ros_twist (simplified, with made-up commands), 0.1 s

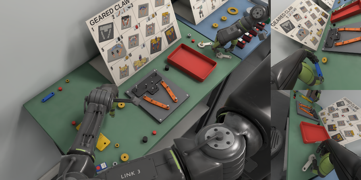R 330 -362 28, 1 3 -100, 61 79 3, 12, tips 18 28 106, 17 66 108, 6 43 74, -10 40 66, -21 39 60. L 440 187 70, 0 -2 -100, -70 71 -1, 50, tips 15 -8 124, 24 -71 126, 6 -75 125, -10 -41 58, -21 -41 52. Base. Camera 16 492 915, 40 -40 -82, -70 -71 0

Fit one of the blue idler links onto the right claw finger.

right_twist: {linear: {x: 0.000, y: 0.000, z: 0.000}, angular: {x: 0.00, y: 0.00, z: 0.00}}
right_gripper: {position: 0.012}
right_thumb: {thumb_x: 0.000, thumb_y: 0.000, thumb_z: 0.000}
right_index: {index_x: 0.000, index_y: 0.000, index_z: 0.000}
right_middle: {middle_x: 0.000, middle_y: 0.000, middle_z: 0.000}
right_ring: {ring_x: 0.000, ring_y: 0.000, ring_z: 0.000}
right_little: {little_x: 0.000, little_y: 0.000, little_z: 0.000}
left_twist: {linear: {x: -0.053, y: -0.195, z: 0.035}, angular: {x: -0.03, y: 0.04, z: -1.34}}
left_gripper: {position: 0.035}
left_thumb: {thumb_x: 0.000, thumb_y: 0.000, thumb_z: 0.000}
left_index: {index_x: 0.000, index_y: 0.000, index_z: 0.000}
left_middle: {middle_x: 0.000, middle_y: 0.000, middle_z: 0.000}
left_ring: {ring_x: 0.000, ring_y: 0.000, ring_z: 0.000}
left_little: {little_x: 0.000, little_y: 0.000, little_z: 0.000}
cmd_vel: {linear: {x: 0.000, y: 0.000}, angular: {z: 0.00}}
